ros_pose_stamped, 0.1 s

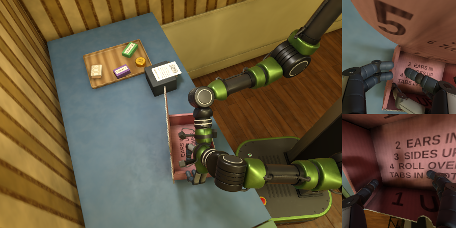R 504 53 36, -2 28 -96, -2 -96 -28, 108, tips 0 -54 147, 12 65 145, -12 78 143. L 567 115 95, 36 -9 -93, 15 -98 15, 20, tips 0 19 129, 12 -18 131, -12 -18 130. Base. Camera 623 396 921, -1 -52 -86, -100 8 -3
right_pose: {position: {x: 0.5043, y: 0.0525, z: 0.0356}, orientation: {x: -0.990, y: 0.007, z: 0.009, w: 0.140}}
right_gripper: {position: 0.1082}
right_thumb: {thumb_x: 0.0000, thumb_y: -0.0535, thumb_z: 0.1466}
right_index: {index_x: 0.0115, index_y: 0.0652, index_z: 0.1448}
right_middle: {middle_x: -0.0115, middle_y: 0.0784, middle_z: 0.1425}
left_pose: {position: {x: 0.5668, y: 0.1150, z: 0.0954}, orientation: {x: 0.978, y: 0.088, z: 0.179, w: 0.062}}
left_gripper: {position: 0.0197}
left_thumb: {thumb_x: 0.0000, thumb_y: 0.0189, thumb_z: 0.1294}
left_index: {index_x: 0.0115, index_y: -0.0179, index_z: 0.1307}
left_middle: {middle_x: -0.0115, middle_y: -0.0178, middle_z: 0.1303}
base: {forward: 0.0000, left: 0.0000, turn_left: 0.000}

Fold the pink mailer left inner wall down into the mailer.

right_pose: {position: {x: 0.5011, y: 0.0558, z: 0.0209}, orientation: {x: -0.986, y: 0.006, z: 0.018, w: 0.166}}
right_gripper: {position: 0.0920}
right_thumb: {thumb_x: 0.0000, thumb_y: -0.0582, thumb_z: 0.1461}
right_index: {index_x: 0.0115, index_y: 0.0577, index_z: 0.1473}
right_middle: {middle_x: -0.0115, middle_y: 0.0594, middle_z: 0.1475}
left_pose: {position: {x: 0.5674, y: 0.1130, z: 0.0977}, orientation: {x: 0.968, y: 0.178, z: 0.160, w: 0.068}}
left_gripper: {position: 0.0198}
left_thumb: {thumb_x: 0.0000, thumb_y: 0.0184, thumb_z: 0.1289}
left_index: {index_x: 0.0115, index_y: -0.0182, index_z: 0.1309}
left_middle: {middle_x: -0.0115, middle_y: -0.0172, middle_z: 0.1301}
